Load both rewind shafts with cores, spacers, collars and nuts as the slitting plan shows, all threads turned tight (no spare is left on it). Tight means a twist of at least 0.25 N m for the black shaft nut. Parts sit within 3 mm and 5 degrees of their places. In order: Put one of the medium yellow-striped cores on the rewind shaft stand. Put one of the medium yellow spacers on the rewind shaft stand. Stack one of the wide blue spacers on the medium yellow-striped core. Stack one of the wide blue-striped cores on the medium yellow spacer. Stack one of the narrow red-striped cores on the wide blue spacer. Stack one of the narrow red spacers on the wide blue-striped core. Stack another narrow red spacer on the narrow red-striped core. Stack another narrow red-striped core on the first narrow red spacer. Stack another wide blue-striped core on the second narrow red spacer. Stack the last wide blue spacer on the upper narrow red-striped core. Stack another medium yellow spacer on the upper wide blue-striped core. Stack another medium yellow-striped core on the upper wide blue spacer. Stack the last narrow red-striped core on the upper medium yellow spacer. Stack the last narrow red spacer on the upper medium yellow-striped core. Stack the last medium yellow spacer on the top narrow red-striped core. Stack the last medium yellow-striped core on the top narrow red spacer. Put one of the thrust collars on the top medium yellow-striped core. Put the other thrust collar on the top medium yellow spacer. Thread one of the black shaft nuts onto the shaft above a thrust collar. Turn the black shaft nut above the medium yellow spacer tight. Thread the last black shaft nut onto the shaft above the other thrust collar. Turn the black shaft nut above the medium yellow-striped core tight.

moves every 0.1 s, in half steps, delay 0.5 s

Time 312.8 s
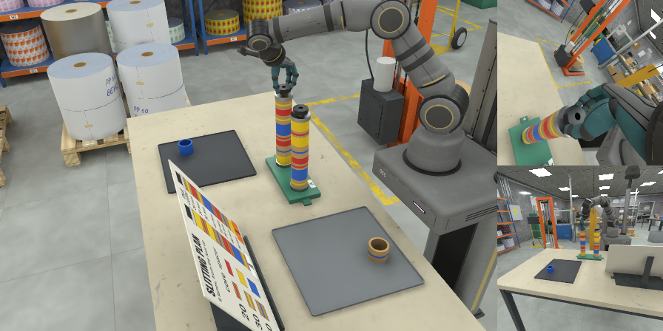C536 R517644541499600500577501564033t513515604i518561605m503561605e576588509

Ri500505500m501506500
Rt499497500
hold
R498500500500470500500
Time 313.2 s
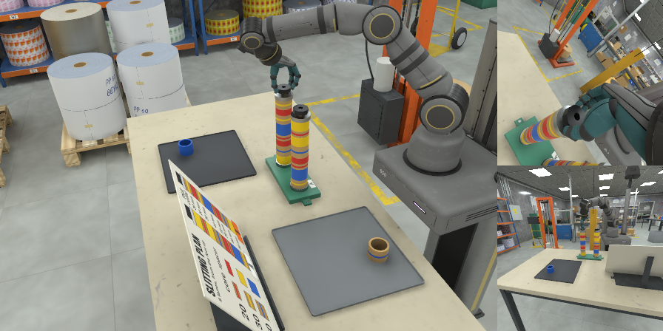C536 R517644541500600500585500553038t513512604i518564605m502563605e573590509

R498500500500428500500t500501500e550460489
R498500500500388502500
R498498498500366502500
R498498498500356500500
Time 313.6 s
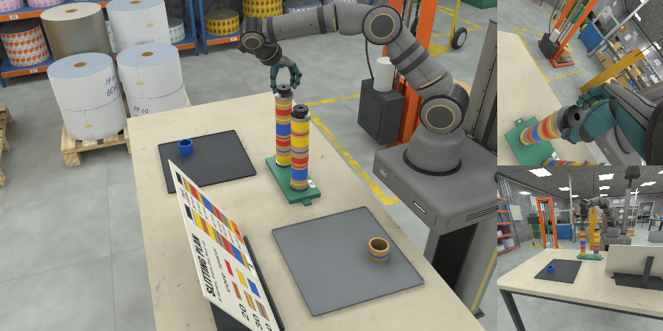C536 R517644541500600500585500553050t513508604i518570605m503570605e573590509

R499498496500352500500
R500500498500356500500
R501500496500364502500
R500498498500376502500
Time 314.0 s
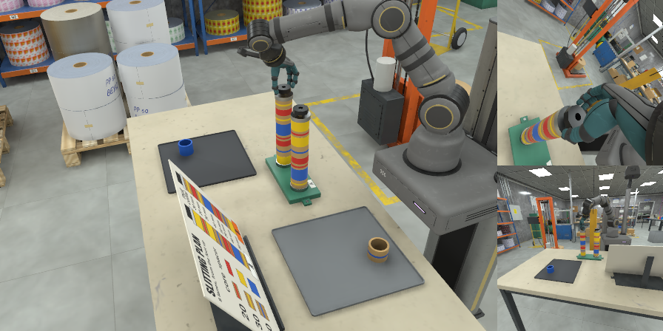C536 R517644541500600500562500578049t513508604i518570605m504570605e580585508

R498498500500390502500
R498496502499400504500
R497496504499406504500
R497496504499406504500
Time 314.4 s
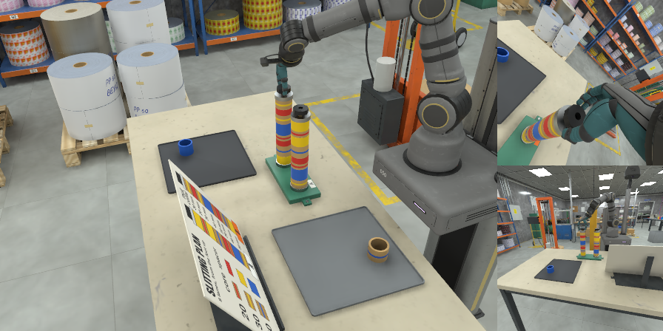C536 R517644541501600499481501598049t513508604i518570605m504570605e598575499

R496496501499402504500
R496496501499396504500
R496496499498382502500
R496498499498366502500e457528597
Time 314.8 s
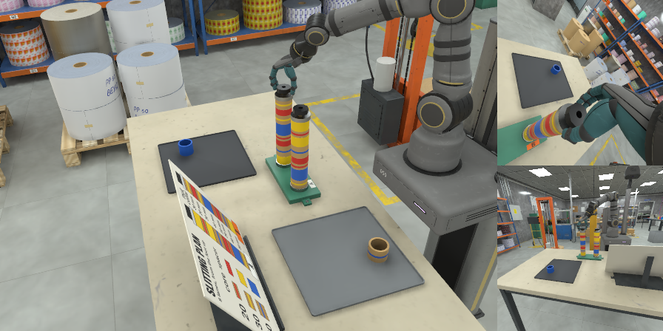C536 R517644540502600499422502563049t513509604i518570605m504570605e606573493

R496498499498354502500
R498498502496352501500t500504500i500496500m500497500
R500498502496358501500t500505500i500495500m500495500
R502500502496372499500t500505500i500495500m500495500
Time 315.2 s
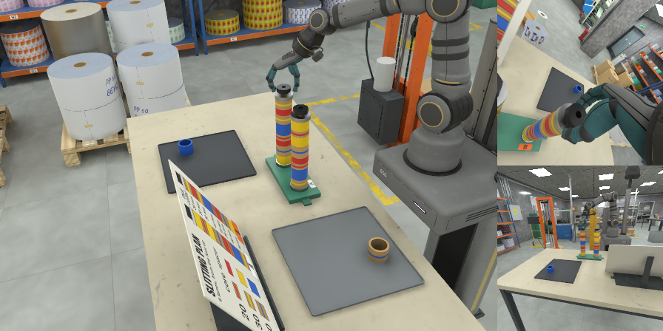C536 R518644540501600501401501511049t513509604i518570605m504570605e605574497

R502500500498410500500t500505500i500495500m500495500
R502500500498448498500t500504500i500495500m500495500
R500500500500484498500t500504500m500495500
R500500500500512498500t499499500i500501500m500495500
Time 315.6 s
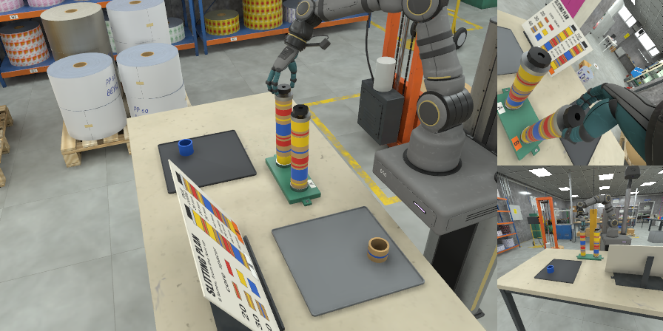C536 R517644540500600502424501434048t513509604i518570605m504570605e596580514

R498500498500554500500t499501500i500499500m500499500
R498500498500592500500t500511498i500494499m500497499
R498500500500624500500t502520496i499487498m500494498
R498500500500640500500t503524494i499486497m500492497
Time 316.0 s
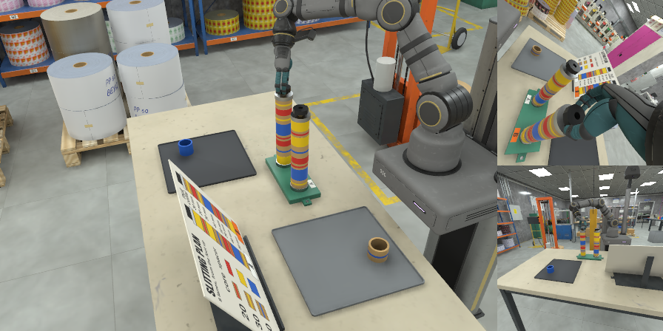C536 R517644540499600500475500403037t513514604i518564605m504564605e587589525

R498498500500646500500t504523494m500492497
R498498500500644500500t504524494i499486497m500491498
R498498500500630502500t505524494m500491498
R498498500500616502500
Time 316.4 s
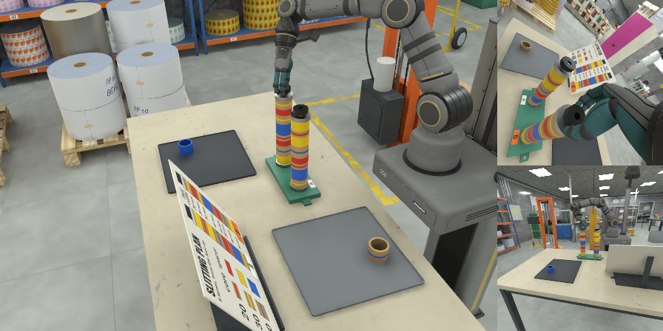C536 R517644540500600500453500412036t512514605i518563605m504563606e591585521

R500500500500604502500
R498500498500598500500
R498500498502594500500
R498500498502594500500
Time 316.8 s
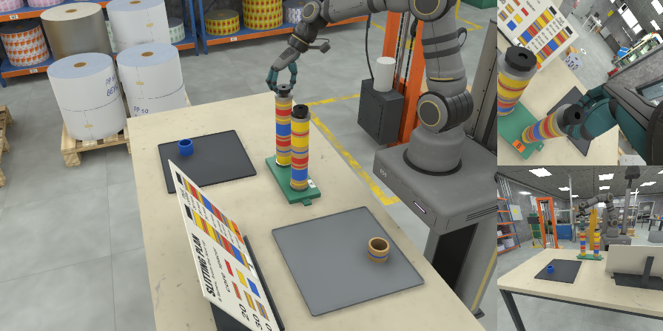C536 R517644540501600500403501476033t511516604i518561605m503561605e601576504

R498500500502600500500
R496500499502608500500
R496500501502620500500
R496500501502632500500e424524556
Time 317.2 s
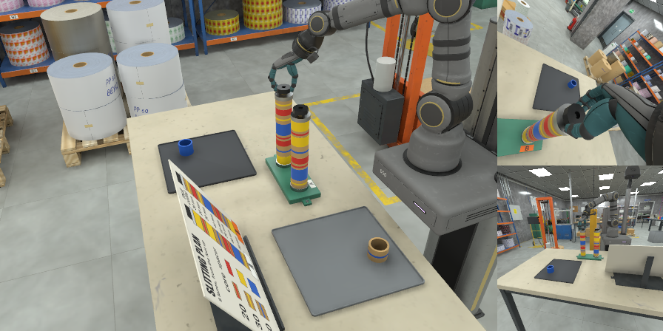C536 R517644541501600499408501540032t513517604i517562605m503561605e606573494

R498498502502642498500
R497498504502648498500
R498498502502646498500
R500500502502640498500
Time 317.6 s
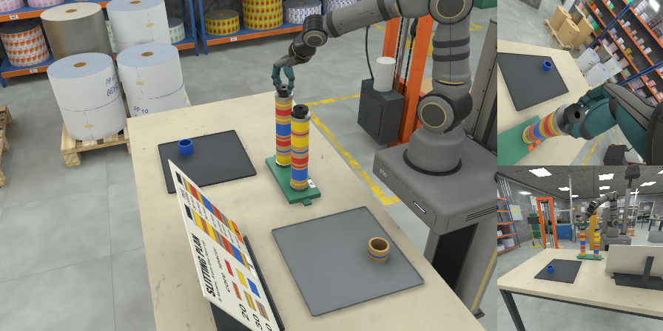C536 R517644541500600499445501584032t513517604i517562605m503561606e604574494

R500500502503616496500t502513497i500492498m501495498
R500500502503578496500t501501500i500499500m500499500
R500498502500542498500t501499500i500501500m500501500
R500498500500518500500t502499500i500502500m500502500
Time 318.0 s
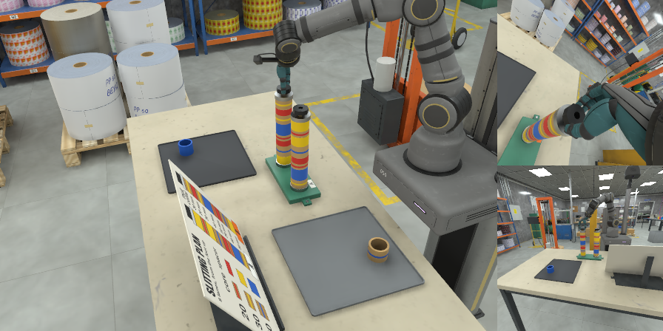C536 R517644541499600498522502597032t513516605i517561605m502561606e590579504

Rt502499500i500503500m500502500
Rt501498500i500503500m500503500
Rt501493500i500508500m500507500
Ri500506500
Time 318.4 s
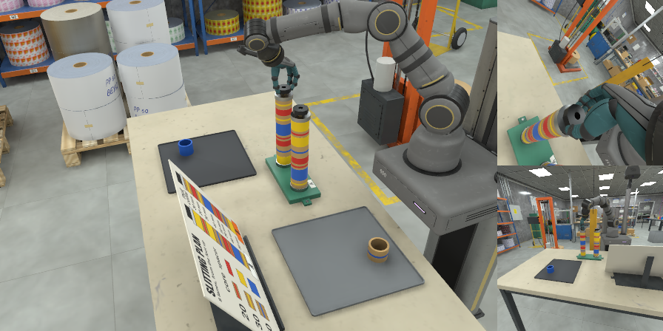C536 R517644541500600500580500560034t511515604i518561605m503561606e575589509

Rt501496500m501505500
Rt500499500
R498500500500482500500t500501500
R498500500500442500500e540468491
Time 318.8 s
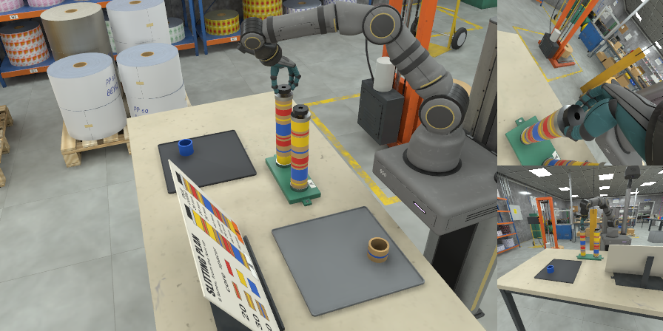C536 R517644541500600500585500553039t512513605i518564605m502564606e573590510

R498500500500400500500
R500498500500370500500
R500498498500358500500
R500498498500352500500
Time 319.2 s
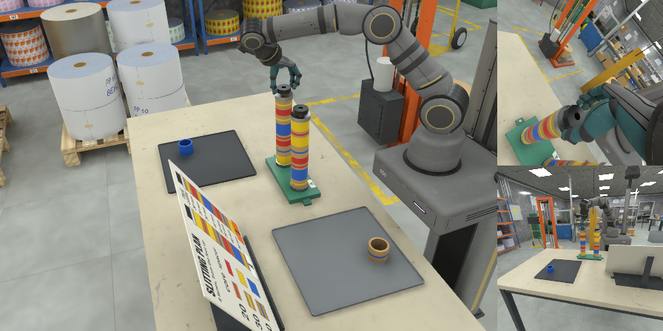C536 R517644541500600500585500553050t513507605i518570605m503570606e573590510

R501498496502356500500
R501498496500362500500
R499500496500372502500
R498498500500384502500
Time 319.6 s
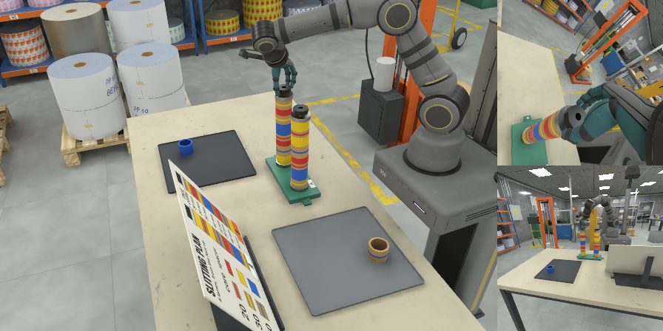C536 R517644541500600499551501586049t513508605i518570605m503570606e583583507

R498498502499396504500
R497496504499404504500
R497496504499406504500
R496496503499404504500
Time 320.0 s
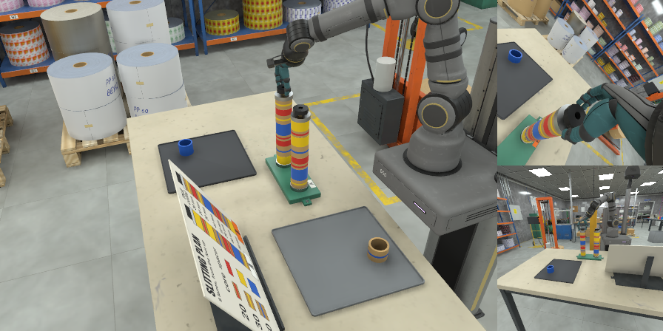C536 R517644540501600499467501595049t513508605i518570605m503570606e600575497

R496496501499400504500
R496496499498386502500
R496496497498370502500e462524592
R496498499496358501500
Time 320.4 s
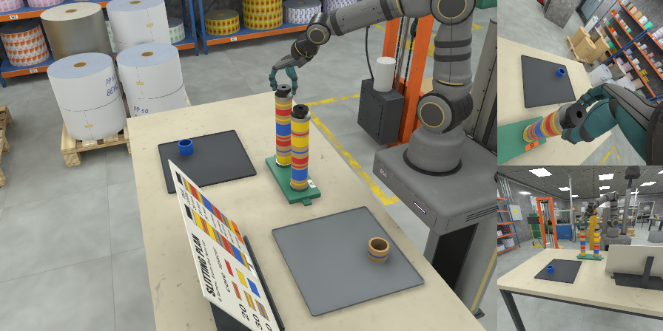C536 R517644540501600500416501555049t513508605i518570605m503570606e606573493

R498496502496352501500t500501500i500498500m500498500
R500498502496356501500t500505500i500495500m500494500
R502500502496364499500
R502500500498398500500i500495500m500494500
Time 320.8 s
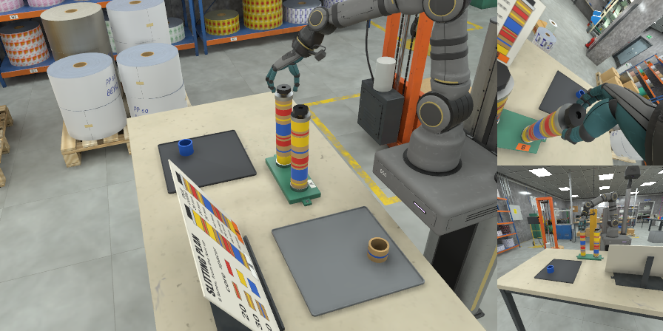C536 R517644540501600501400501499049t513508605i518570605m503570606e604574499

R502500500498438498500t500504500i500495500m500494500
R500500500498476498500t500504500i500495500m500494500
R500500500498502498500t500504500i500495500m500497500
R498500500500540500500t500499500i500497500m500499499
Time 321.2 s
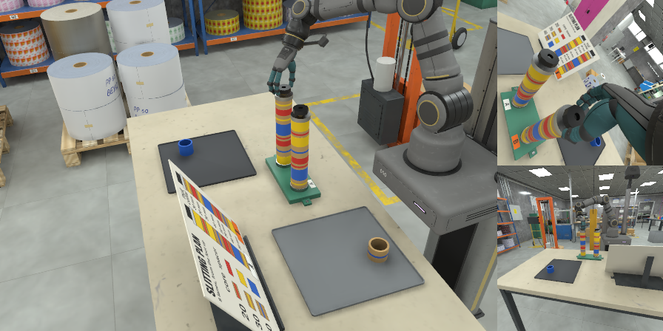C536 R517644540500600501435501424047t513509605i518569605m503568606e595582517

R498500498500580500500t500507499i500495499m500496498
R498500498500616500500t501516497i500490498m500493498
R498500500500636500500t503524494i499486496m500491497
R498500500500646500500t504525494
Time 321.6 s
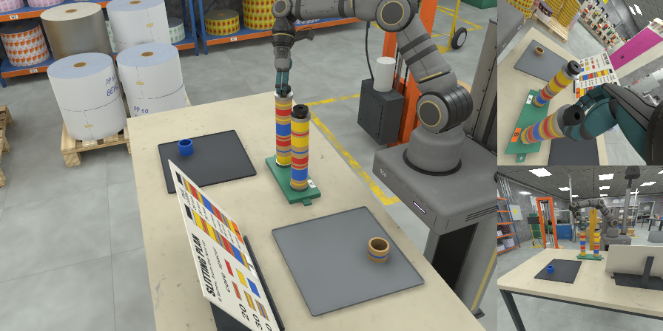C536 R517644540500600500476500403037t513513605i518563605m503562606e587590525

R500500500500648500500t504525494i499485496m501491498
R500498500500636500500
R500498500500620502500
R500500500500606500500
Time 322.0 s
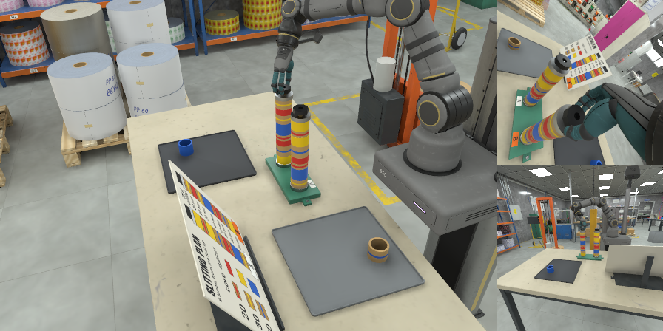C536 R517644540500600500442500418034t512513605i518561605m503560605e593583520

R500500498500598500500
R498500498500594500500
R498500498502594500500
R498500498502598500500
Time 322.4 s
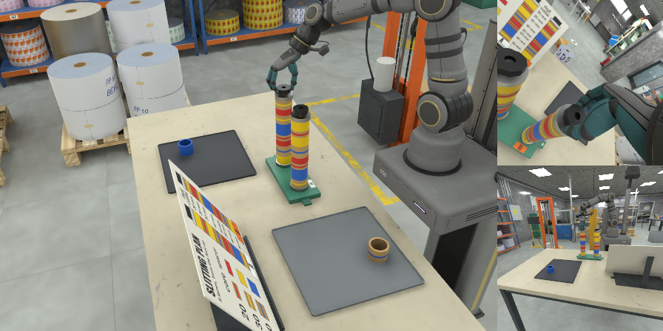C536 R517644540501600500401501489033t512515604i518560605m503560605e603575502

R498500500502608500500
R498500500502616500500
R498500502502630500500
R498498502502640500500e409532562
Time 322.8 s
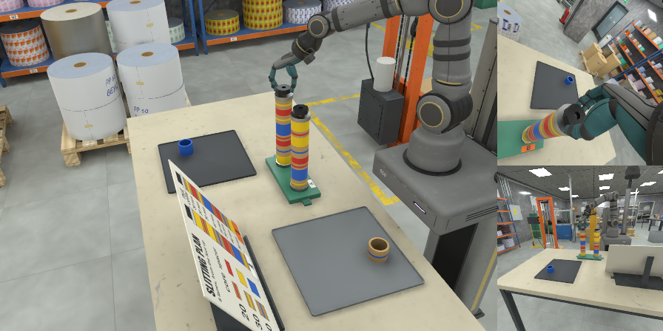C536 R517644541501600499412501548033t512515604i518561605m503560606e606573494

R498498502502646498500
R500500502502646498500
R500500500502642498500t505524494
R500500500502628498500t504517496i499489497m500493498
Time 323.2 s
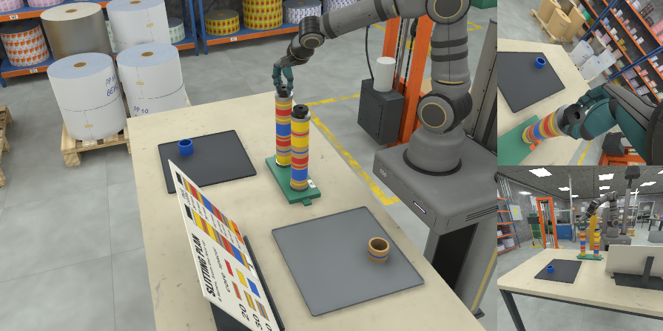C536 R517644541500600499456501590033t512515604i518561605m503560606e602574495

R500498500502590498500t501505499i500497499m500498499
R500498500500552498500t499499500i500501500m500501500
R500498500500524498500t500499500i500501500m500502500
Rt500499500i500502500m500502500
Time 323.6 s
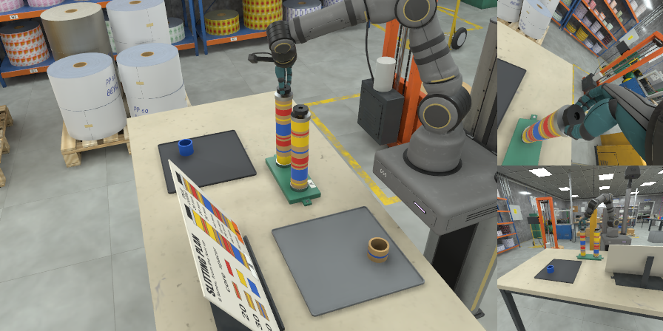C536 R517644541499600499537501593033t512515605i518560605m503560606e586580505

R498500500t501499500i500503500m500502500
Rt501495500i500507500m500507500
Rt502493500i500507500m500508500
Rt501496500
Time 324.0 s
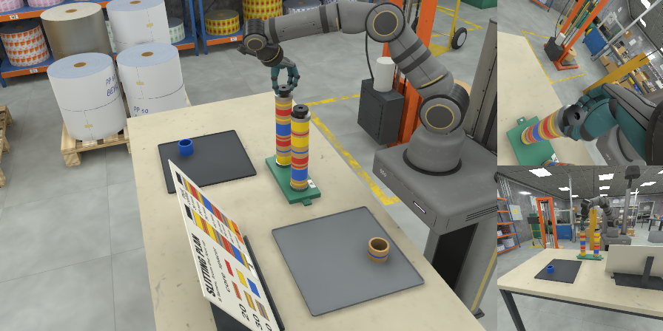C536 R517644541499600500583500556035t511513604i518561605m503561606e574589509

Rt501499500
R500500500500490500500t500502500
R502500500500456500500e533474494
R502498498500416500500
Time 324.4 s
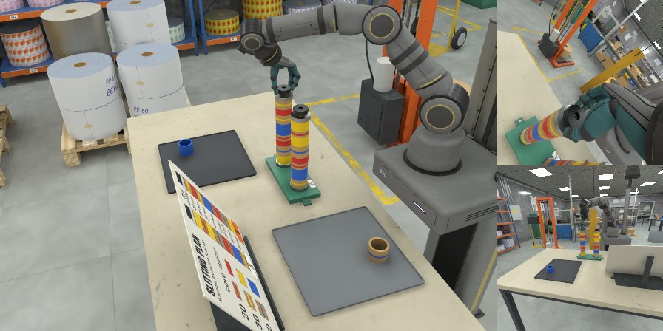C536 R517644541500600500585500553041t511511605i518565605m503564606e573590510

R502498498500384500500
R502498498500368500500
R500500500500362500500
R500500500500360500500
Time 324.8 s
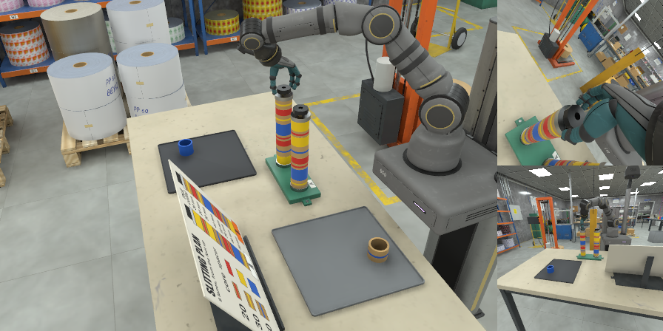C536 R517644541500600500585500553050t513507605i518570605m503570606e573590510

R500500498500358500500
R500498500500362502500
R498498500500376502500
R496496503499394504500
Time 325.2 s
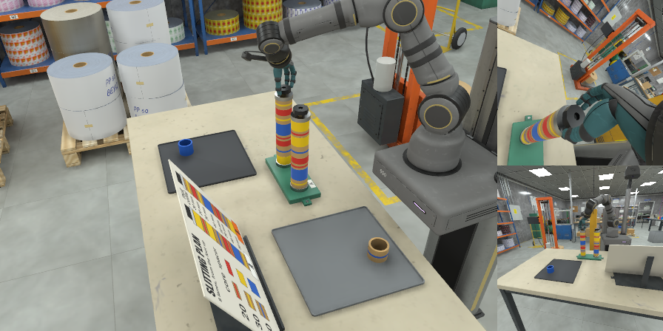C536 R517644541500600500540500592049t513508605i518570605m503570606e585581505

R496496503500404502500
R496496503500408502500
R496496503499408504500
R494496501497404504500
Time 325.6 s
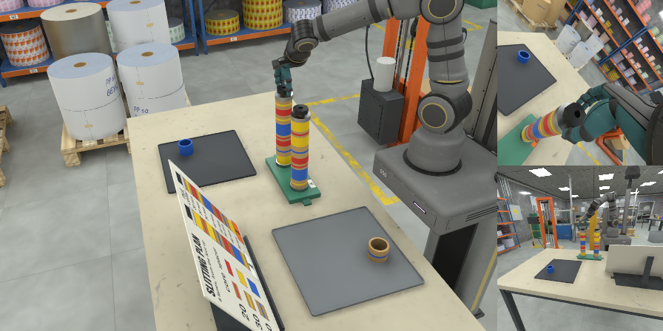C536 R518645540501600499458501591049t513509605i518570605m503570606e602574496

R494496501498390502500
R492498499498374502500e465518584
R492498499498362502500e456532603
R494496499496360503500t500503500i500497500m500496499e450546614
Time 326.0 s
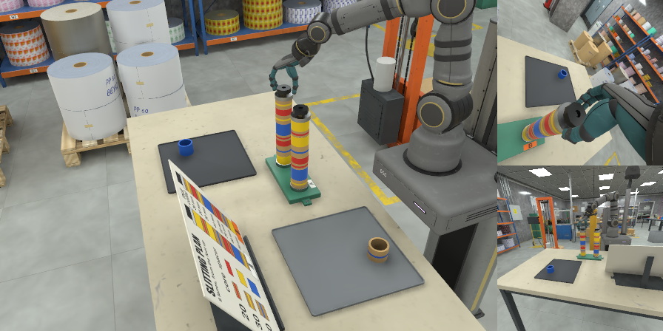C536 R518645541502600500414501550049t513509605i518570605m503570606e606573493

R498498498496364501500t500505500i500495500m500494499
R500498498496376501500
R500500500498410500500t500504500i500495500m500495500
R500500500498448500500t500504500i500495500m500495500
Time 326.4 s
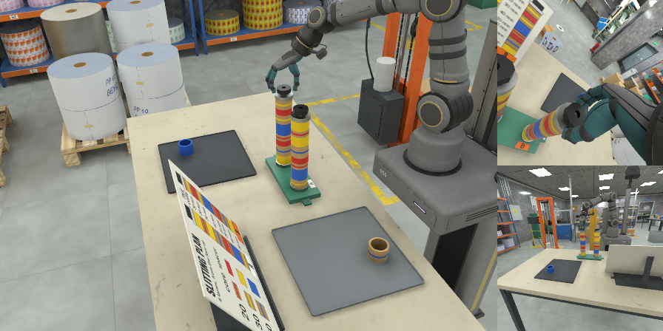C536 R517644541502600501401502490049t513509605i518570605m503570606e602575501

R500500498498482498500t500504500i500495500
R500500498500508498500t500499500i499500500m500495500
R498500500500546500500t500501500i500499500m501500500
R498500500500584500500t501511498i499493499m501498499
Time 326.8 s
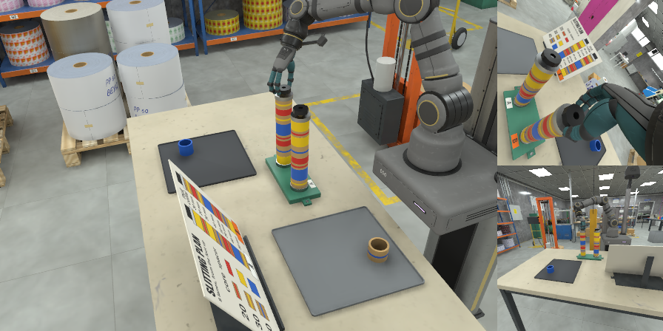C536 R517644540500600501438500421041t513512605i518566605m503565605e594583519

R500500502500616500500t502522495i500486497m500495498
R502500502500632500500t503528493i499484496m500492498
R502500500500640500500t504525493m500492498
R502498500500638500500t505526493i499483496m500491498
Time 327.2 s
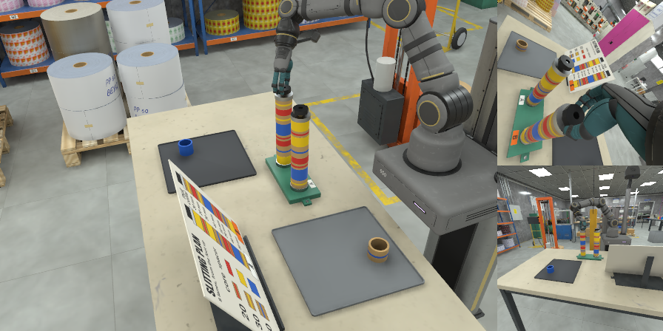C536 R517644540500600500456500410037t513513605i518564606m503561605e590586523

R502500500500626500500
R502500498500612500500i499482495
R500500498502600500500i499482495
R500500498502596500500
